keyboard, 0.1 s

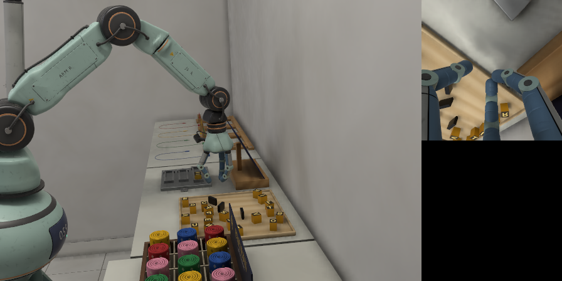R 1 468 1320, 2 100 1, 96 -2 29, 21, tips 0 -38 146, 8 4 147, -7 4 147. Base. Camera 1326, -2 25 97, 100 6 0

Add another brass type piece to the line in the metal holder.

> d20 r1 s19 q2 x1
